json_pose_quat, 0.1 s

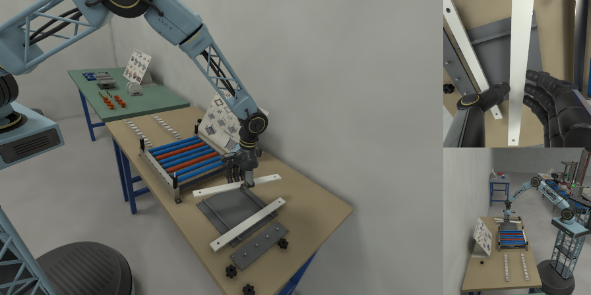R 510 -619 960, 1 -1 -100, 62 78 0, 25, tips 0 -25 175, 30 23 178, 0 23 178, -30 22 178. Base. Camera -107 -816 1519, 76 37 -53, 49 -87 10
{"arm": {"position": [0.510, -0.619, 0.960], "rotation": [0.004, 0.328, 0.945, -0.002], "gripper": 0.025, "thumb": [0.000, -0.025, 0.175], "index": [0.030, 0.023, 0.178], "middle": [0.000, 0.023, 0.178], "ring": [-0.030, 0.022, 0.178]}, "base": [0.000, 0.000, 0.000]}

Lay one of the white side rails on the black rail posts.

{"arm": {"position": [0.539, -0.587, 0.983], "rotation": [0.001, 0.445, 0.896, 0.002], "gripper": 0.010, "thumb": [0.000, -0.008, 0.169], "index": [0.030, 0.014, 0.175], "middle": [0.000, 0.013, 0.175], "ring": [-0.030, 0.012, 0.175]}}
